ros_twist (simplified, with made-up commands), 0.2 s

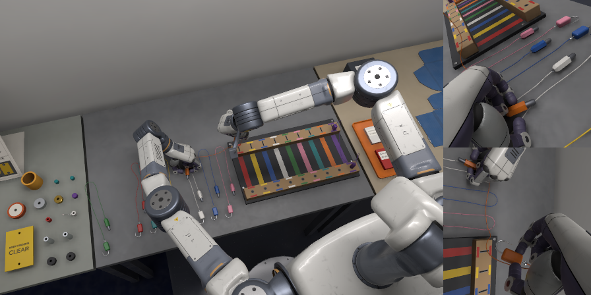R 550 17 968, -3 -44 -90, 73 60 -32, 4, tips 18 33 106, 19 59 108, 7 44 63, -11 43 56, -22 42 51. L 570 206 797, -30 7 -95, 34 94 -3, 10, tips 17 -29 106, 17 -65 108, 7 -43 74, -10 -40 66, -21 -39 59. Base. Camera 87 291 1936, 41 -19 -89, -41 -91 0

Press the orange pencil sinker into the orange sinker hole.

right_twist: {linear: {x: 0.000, y: 0.000, z: 0.000}, angular: {x: 0.00, y: 0.00, z: 0.00}}
right_gripper: {position: 0.000}
right_thumb: {thumb_x: 0.000, thumb_y: 0.000, thumb_z: 0.000}
right_index: {index_x: 0.000, index_y: 0.000, index_z: 0.000}
right_middle: {middle_x: 0.000, middle_y: 0.000, middle_z: 0.000}
right_ring: {ring_x: 0.000, ring_y: 0.000, ring_z: 0.000}
right_little: {little_x: 0.000, little_y: 0.000, little_z: 0.000}
left_twist: {linear: {x: 0.000, y: 0.000, z: 0.000}, angular: {x: 0.00, y: 0.00, z: 0.00}}
left_gripper: {position: 0.010}
left_thumb: {thumb_x: 0.000, thumb_y: 0.000, thumb_z: 0.000}
left_index: {index_x: 0.000, index_y: 0.000, index_z: 0.000}
left_middle: {middle_x: 0.000, middle_y: 0.000, middle_z: 0.000}
left_ring: {ring_x: 0.000, ring_y: 0.000, ring_z: 0.000}
left_little: {little_x: 0.000, little_y: 0.000, little_z: 0.000}
cmd_vel: {linear: {x: 0.000, y: 0.000}, angular: {z: 0.00}}
